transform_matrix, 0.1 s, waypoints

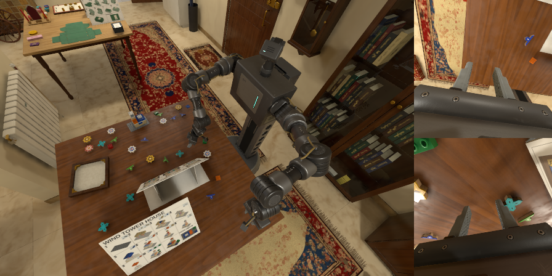R 536 -27 68, 28 -19 -94, 55 83 0, 49. L 524 599 322, 0 0 -100, -3 -100 0, 41. Base. Camera 794 601 1156, -30 -46 -83, -87 48 5
right matrix: -0.785 0.553 0.280 0.536 0.520 0.833 -0.188 -0.027 -0.337 -0.002 -0.941 0.068; gripper: 0.049
left matrix: 0.999 -0.033 -0.005 0.524 -0.033 -0.999 0.004 0.599 -0.005 -0.004 -1.000 0.322; gripper: 0.041
base: 0.000 0.000 0.000

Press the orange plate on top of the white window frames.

right matrix: -0.784 0.552 0.284 0.535 0.518 0.834 -0.189 -0.024 -0.341 -0.001 -0.940 0.070
left matrix: 1.000 -0.022 0.001 0.522 -0.022 -1.000 0.001 0.602 0.001 -0.001 -1.000 0.322
base: -0.052 0.000 0.000
